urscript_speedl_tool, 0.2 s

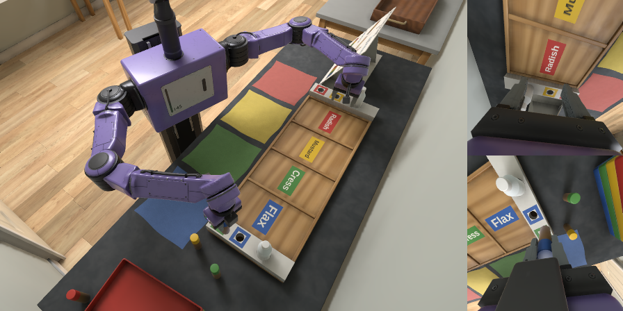R -47 792 297, -1 100 1, -77 0 -64, 27. L 425 818 820, 13 97 22, -86 0 51, 68. Base. Camera 1800, -2 83 56, 100 3 0

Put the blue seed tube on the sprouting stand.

speedl(in_tool([0.053, -0.081, 0.115, 0.00, 0.00, 0.00]), a=5) # right
rq_move(254) # right
speedl(in_tool([0.000, 0.000, 0.000, 0.00, 0.00, 0.00]), a=5) # left
rq_move(72) # left
set_base([0.000, 0.000, 0.00])
